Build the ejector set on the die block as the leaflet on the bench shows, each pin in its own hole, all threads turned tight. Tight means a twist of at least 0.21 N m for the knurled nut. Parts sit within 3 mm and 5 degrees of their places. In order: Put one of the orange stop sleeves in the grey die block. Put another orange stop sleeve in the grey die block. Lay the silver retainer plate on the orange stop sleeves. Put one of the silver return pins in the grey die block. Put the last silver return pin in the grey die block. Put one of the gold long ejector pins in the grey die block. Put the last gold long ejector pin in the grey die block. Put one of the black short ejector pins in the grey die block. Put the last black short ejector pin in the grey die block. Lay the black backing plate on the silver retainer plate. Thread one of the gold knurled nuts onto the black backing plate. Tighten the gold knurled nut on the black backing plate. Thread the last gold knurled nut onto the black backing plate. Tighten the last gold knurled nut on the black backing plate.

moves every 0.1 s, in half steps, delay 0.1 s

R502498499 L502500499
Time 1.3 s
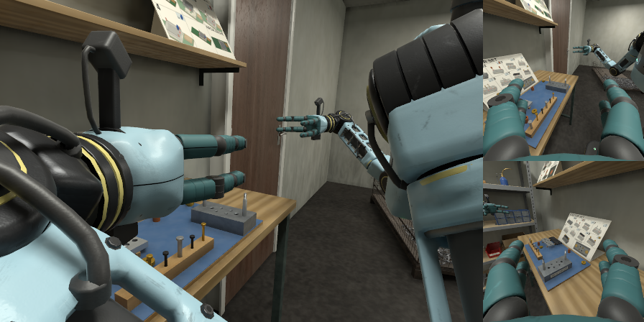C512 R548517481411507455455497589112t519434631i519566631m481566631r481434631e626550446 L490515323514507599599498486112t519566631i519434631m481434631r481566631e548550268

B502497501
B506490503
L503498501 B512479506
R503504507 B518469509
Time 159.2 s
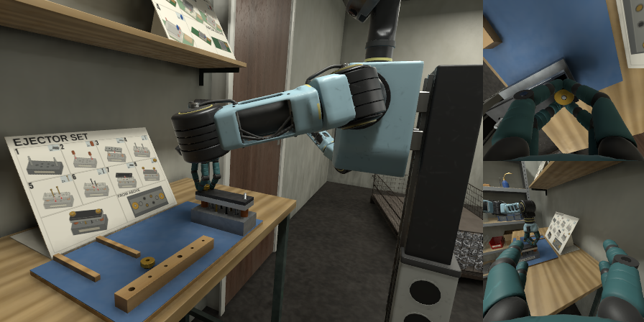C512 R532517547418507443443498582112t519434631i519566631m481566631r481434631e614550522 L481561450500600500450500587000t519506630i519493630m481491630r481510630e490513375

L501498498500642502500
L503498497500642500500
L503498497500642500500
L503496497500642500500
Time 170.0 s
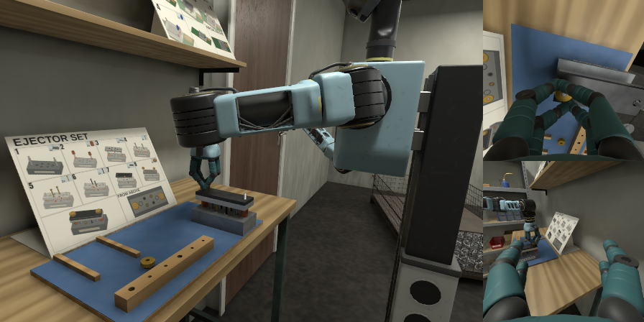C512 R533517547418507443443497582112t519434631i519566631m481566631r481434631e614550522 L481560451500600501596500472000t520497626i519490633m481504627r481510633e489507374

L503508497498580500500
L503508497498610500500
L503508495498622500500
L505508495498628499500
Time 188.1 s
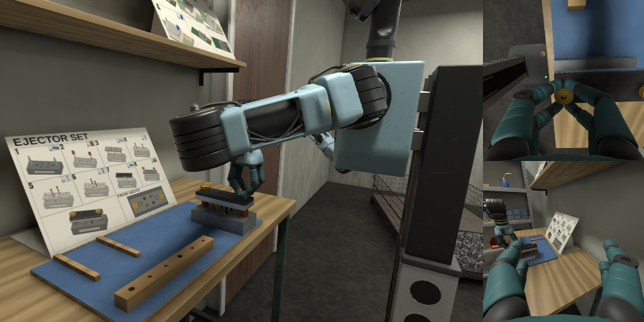C512 R533517547418507443443497582112t519434631i519566631m481566631r481434631e614550522 L512560435500600500426500567000t519508629i519492630m481493630r481509630e492513362

L500498498500652502500
L501498498500652500500
L501500498500652500500
L501500498500650500500
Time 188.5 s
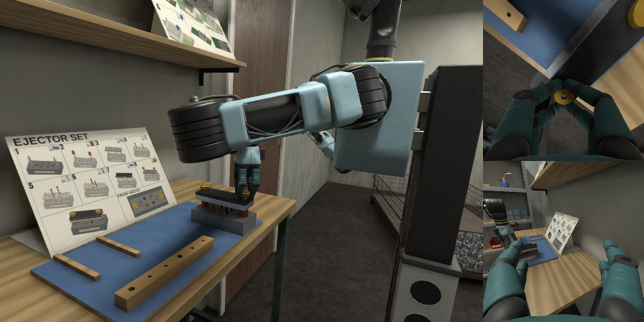C512 R533517547418507443443497582112t519434631i519566631m481566631r481434631e614550522 L512560435500600500489500599000t519508629i519492630m481493630r481509630e491511362

L501498498500650500500
L501498498500650500500
L501498498500652500500
L501498498502652500500
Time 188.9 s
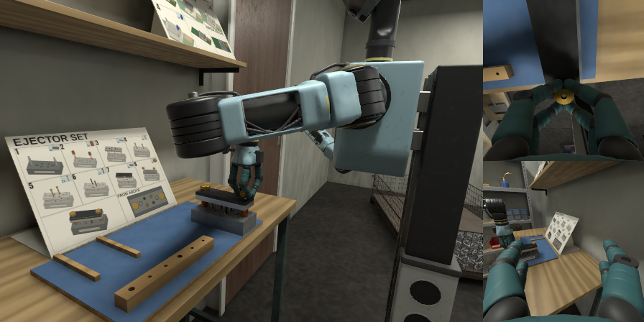C512 R532517547418507443443498582112t519434631i519566631m481566631r481434631e614550522 L511560435500600500566500575000t520508629i519492630m481493630r481509630e491509362

L501498498500652500500
L501498498500652500500
L501498498500650500500
L503498497500650500500
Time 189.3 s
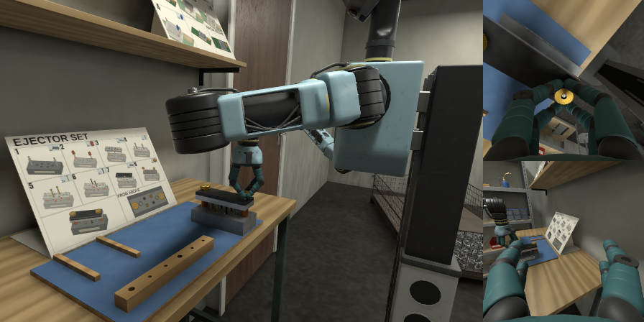C512 R532517547418507443443498582112t519434631i519566631m481566631r481434631e614550522 L511560435500600500600500491000t520508629i519492630m481493630r481509630e490507362

L503498497500650500500e497484503
L503498497500652500500
L503498497500652500500
L503498497500652500500
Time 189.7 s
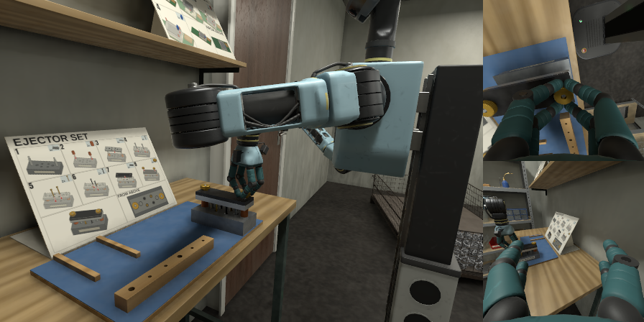C512 R532517547418507443443498582112t519434631i519566631m481566631r481434631e614550522 L511560435500600500560500420000t520508629i519491630m481493630r481509630e490505362

L503498497500644500500
L501498498500604500500
L501498496500560500500
hold
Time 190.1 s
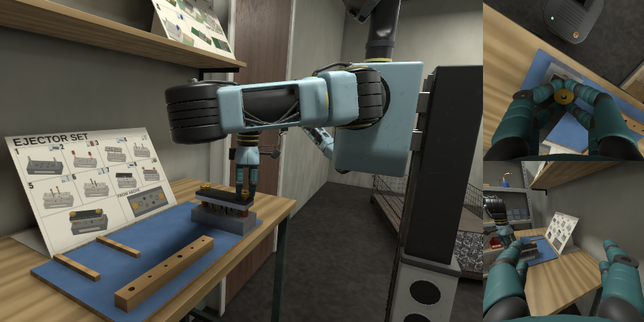C512 R532517547418507443443498582112t519434631i519566631m481566631r481434631e614550522 L511560436500600500498500400000t520508629i519492630m481493630r481509630e490504362

hold
hold
hold
L501498498500496500500t499497499i500506497
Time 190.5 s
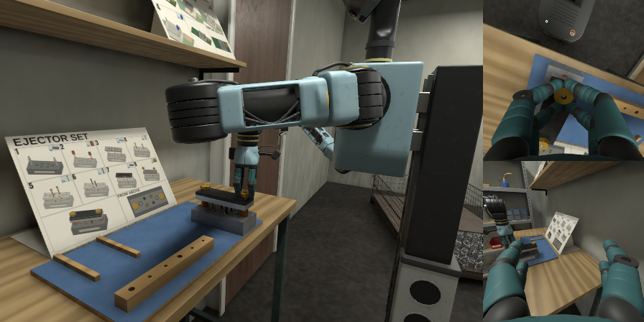C512 R532517547418507443443498582112t519434631i519566631m481566631r481434631e614550522 L511560436500600500486500401000t520508629i519491630m481493630r481509630e490504362

L501498498500484500500t499500500i500503498m500503499r500497499
L501498498500446500500t499505501i500496500m500496500r500503500
L501498496500406500500t499508501i500492501m500491501r500508501
L501498498500374500500t499508501i500492501m500491501r500508501
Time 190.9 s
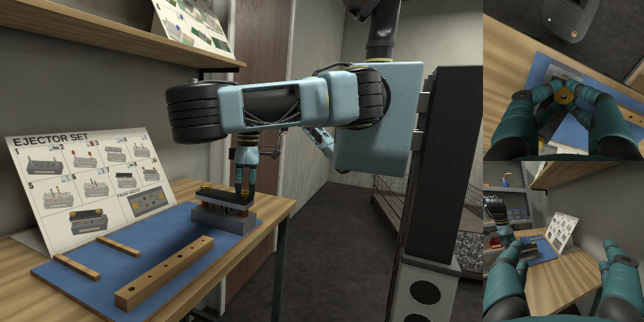C512 R532517547418507443443498582112t519434631i519566631m481566631r481434631e614550522 L511560435500600500510500400007t519512630i519489630m481489630r481511630e490505362

L501500498500358500500t500506501i500492501m500492501r500508501e501502504
L501500498500354500500t500502501i500496501m500496501r500503501
L501500498500352500500i500499500m500499500
L501498498500350500500
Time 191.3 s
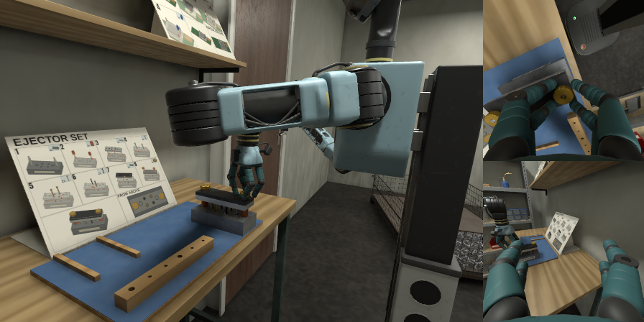C512 R532517547418507443443498582112t519434631i519566631m481566631r481434631e614550522 L511560435500600500577499437019t519518631i519482631m481482631r481518631e490506362

L501500498500350500500
L501500498500350500500m500501500
L501500498500350500500
L501500498500350500500
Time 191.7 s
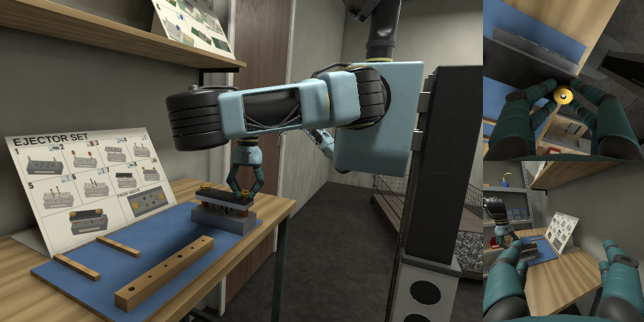C512 R532517547418507443443498582112t519434631i519566631m481566631r481434631e614550522 L511560435501600500599499514019t519517632i519482631m481483631r481518631e490508362

L501498498500352500500
L501498498500352502500
L501500498500352500500
L501500498500350500500
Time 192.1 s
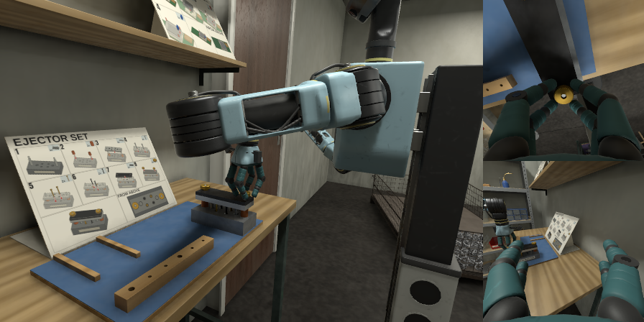C512 R532517547418507443443498582112t519434631i519566631m481566631r481434631e614550522 L512560435500600500557500582019t519517632i519482631m481483631r481518631e491510362

L501500498500350500500
L501500498500350500500
L502498500500350500500e500506502
L502500500500350500500
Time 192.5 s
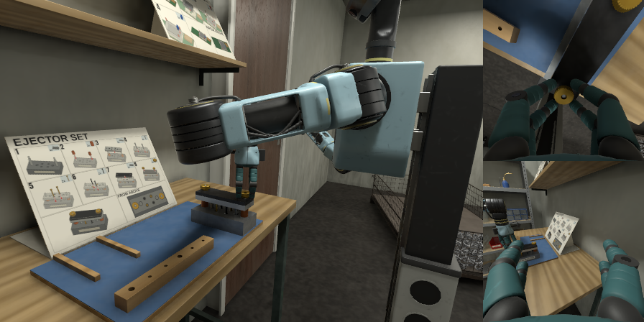C512 R532517547418507443443498582112t519434631i519566631m481566631r481434631e614550522 L511560435500600500478500598019t519517632i519482631m481483631r481518631e491512362

L502498500500350500500
L501500498500350500500
L501498498500352500500
L501500498500352500500
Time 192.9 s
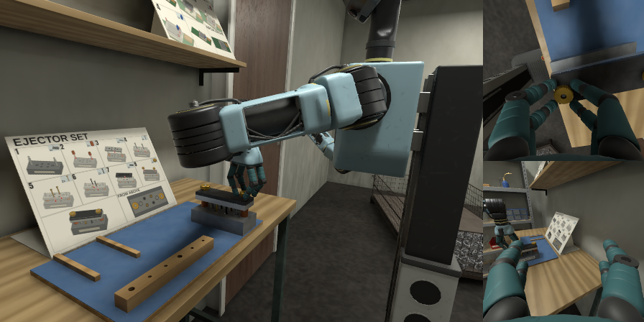C512 R532517547418507443443498582112t519434631i519566631m481566631r481434631e614550522 L512560435500600500419500558019t519517632i519482631m481483631r481518631e492513362

L501500498500352500500
L501500498500350500500
L500500498500350500500t500494500i500505500m500505500r500494500
L500498498500350500500
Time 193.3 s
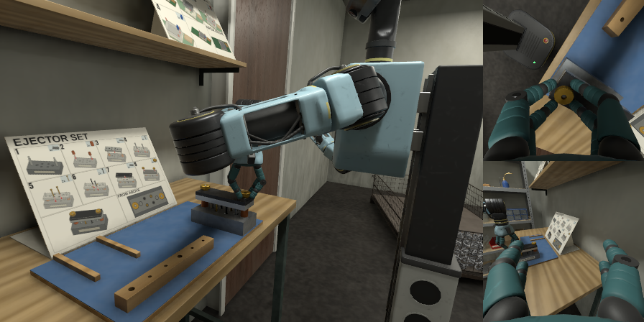C512 R532517547418507443443498582112t519434631i519566631m481566631r481434631e614550522 L512560435500600500405500470017t519516632i519483631m481484631r481517631e492516362

L501500498500358500500t500494500i500505500m500505500r500494500
L501500498500396500500t500494500i500505500m500505500r500494500
L501500498500448500500t500498500i500505500m500501500r500494500
L501500498500522500500t500500499i500505500r500500499
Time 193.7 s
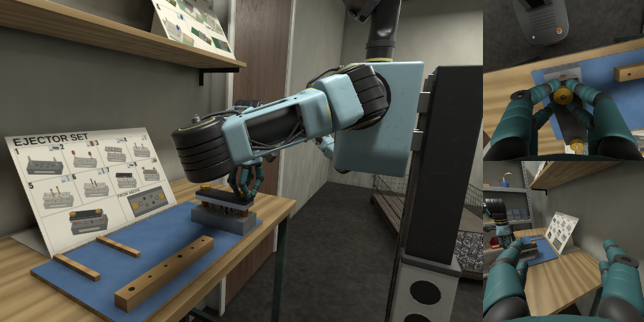C512 R532517547418507443443498582112t519434631i519566631m481566631r481434631e614550522 L511560435500600499440499420005t519510632i519489631m481488632r481510632e493519363

L501500498500584500500t500496498i500503498m500505498r500496498e495484497
L501500498500624500500t500492497i500508496m500510496r500491496
L501498498500642500500t500490496i500512494m500514494r500486494
L501498498500648500500t500491496r500486494
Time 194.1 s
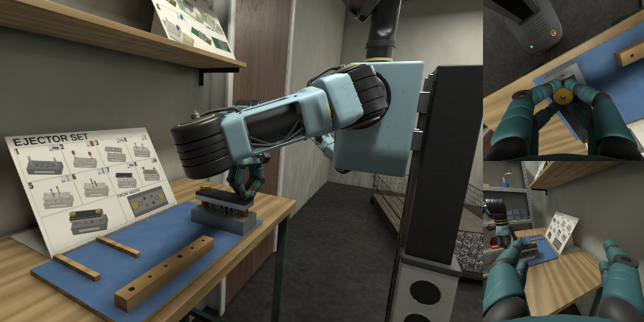C512 R532517547418507443443498582112t519434631i519566631m481566631r481434631e614550522 L511561435500600500407500463000t519507630i519490631m481491630r481509631e493516362

L501498498500650500500
L501498498500650500500
L501498498500652500500
L501498498500652500500
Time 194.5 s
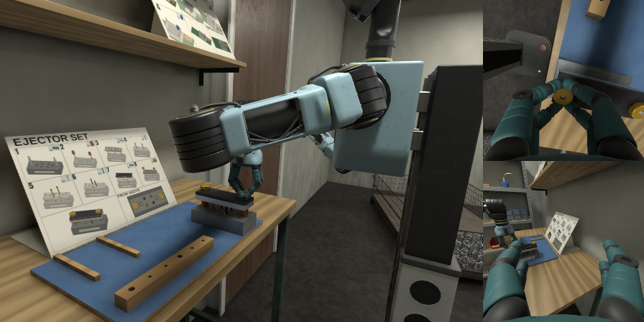C512 R532517547418507443443498582112t519434631i519566631m481566631r481434631e614550522 L511561436500600500406500533000t520506630i519490631m481492630r481508631e492515362

L501498498500652500500
L501498498500652500500
L501498498500652500500
L501498498500650500500
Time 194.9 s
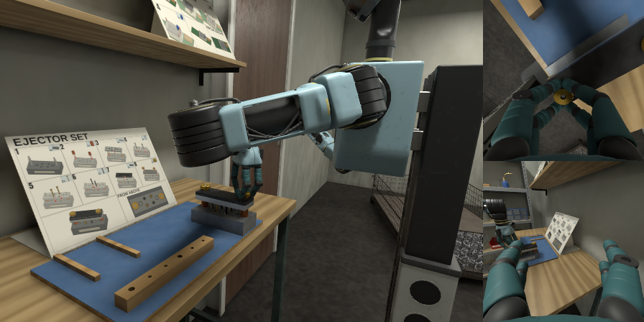C512 R532517547418507443443498582112t519434631i519566631m481566631r481434631e614550522 L511561436500600500462500592000t520505630i519490631m481492630r481508631e491513362

L501498498502650500500e495480497
L501498498502650500500
L501498498500652500500
L501498498500652502500
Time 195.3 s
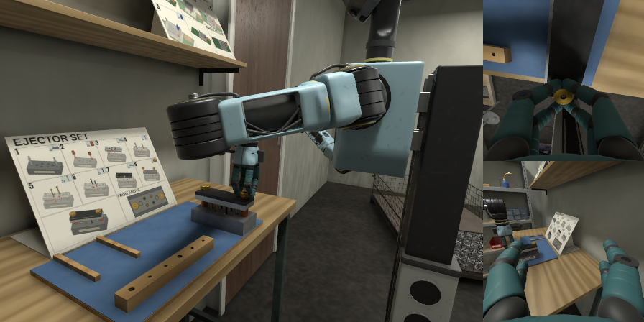C512 R532517547418507443443498582112t519434631i519566631m481566631r481434631e614550522 L512561435501600500542500591000t520505630i519490631m481493630r481508631e491510362

L501498498500652502500
L501498498500652500500
L501498498500652500500
L501498498500652500500
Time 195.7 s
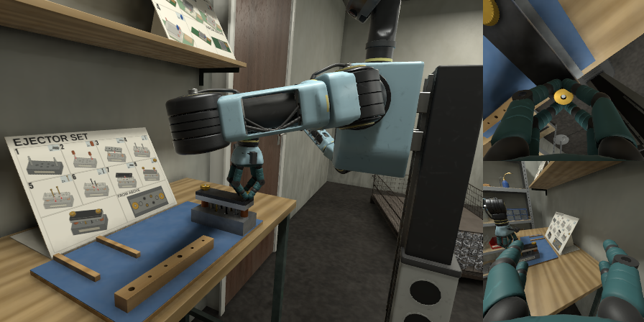C512 R532517547418507443443497582112t519434631i519566631m481566631r481434631e614550522 L511561435500600500596500529000t520505630i519490631m481493630r481507631e490508362

L501498498500652500500
L501498498500650500500
L501498498500650500500
L501496498500652500500
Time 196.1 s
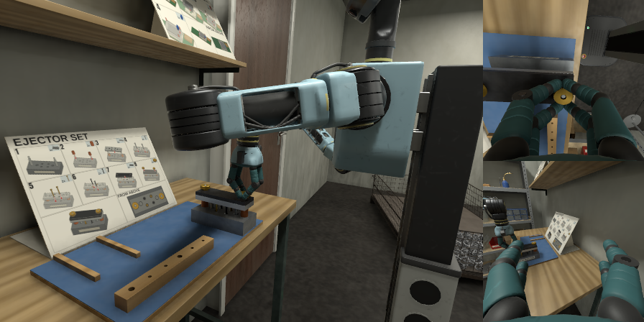C512 R532517547418507443443498582112t519434631i519566631m481566631r481434631e614550522 L511561435500600500586500448000t520505630i519490631m481493630r481507631e490507362

L501498498500652500500e497480505
L501498498500652500500
L501498498500644500500
L501498498500604500500
